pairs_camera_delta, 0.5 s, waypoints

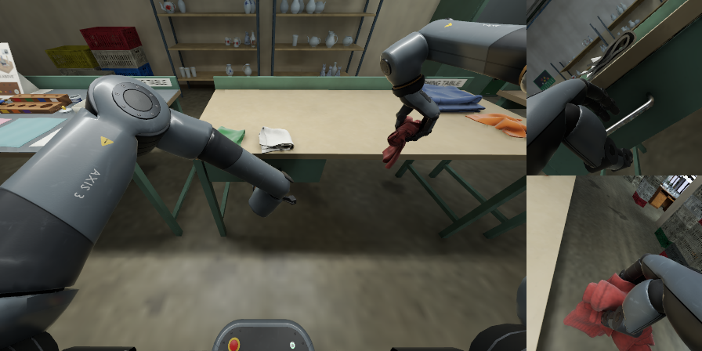R 442 -134 544, 4 66 75, 88 33 -34, 15, tips 17 30 124, 25 62 125, 6 61 125, -13 55 121. L 10 19 706, -3 25 97, 5 97 -25, 54, tips 17 -12 123, 27 -82 125, 6 -82 125, -16 -82 121. Base. Head 0 45. Camera 1238, 0 -71 -71

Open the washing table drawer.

R: position x=+0 y=+0 z=+0 grip=-15 thumb thumb_x=-1 thumb_y=+4 thumb_z=-1 index index_x=+0 index_y=-3 index_z=-1 middle middle_x=+0 middle_y=-2 middle_z=-1 ring ring_x=+0 ring_y=-1 ring_z=+0 | L: position x=+3 y=-8 z=+30 rotation rx=+1.7 ry=+0.5 rz=+0.6 grip=-1 thumb thumb_x=+0 thumb_y=+0 thumb_z=+0 index index_x=+0 index_y=+0 index_z=+0 middle middle_x=+0 middle_y=+0 middle_z=+0 ring ring_x=+0 ring_y=+0 ring_z=+0 | base forward=+0 left=+0 turn_left=+0.0
